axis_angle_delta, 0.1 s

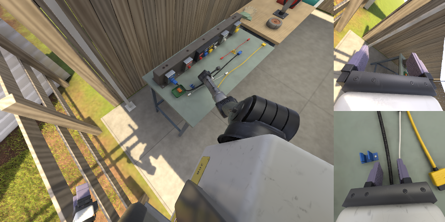R 208 -781 28, -24 -68 -69, -95 32 0, 37. L 412 276 280, 88 -41 -24, -14 -70 70, 94. Base. Head -57 69. Camera 190 -47 839, 20 -30 -93, -84 -54 0

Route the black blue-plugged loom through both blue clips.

right position: 0.0 -0.1 -0.7; rotation: -0.22 0.34 0.92 0.1
left position: 0.0 0.0 0.0
base: 0.0 0.0 0.0
head: 0.1 0.0
